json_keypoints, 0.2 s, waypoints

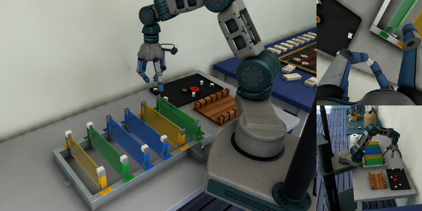R 544 -187 140, -3 2 -100, 61 79 0, 12, tips 0 -15 156, 102 0 154, 0 16 157, -99 0 155. Base. Camera 0 741 692, 40 -74 -54, -87 -49 2
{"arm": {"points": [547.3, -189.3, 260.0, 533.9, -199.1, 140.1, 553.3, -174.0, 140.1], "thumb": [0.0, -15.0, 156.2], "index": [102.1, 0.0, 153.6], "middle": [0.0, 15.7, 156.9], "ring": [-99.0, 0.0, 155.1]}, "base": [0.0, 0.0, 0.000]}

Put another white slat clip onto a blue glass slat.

{"arm": {"points": [551.0, -135.1, 263.6, 539.4, -139.9, 143.9, 550.8, -123.3, 143.8], "thumb": [0.0, -1.5, 149.2], "index": [97.1, 0.0, 156.1], "middle": [0.0, -7.7, 142.8], "ring": [-97.1, 0.0, 155.8]}}
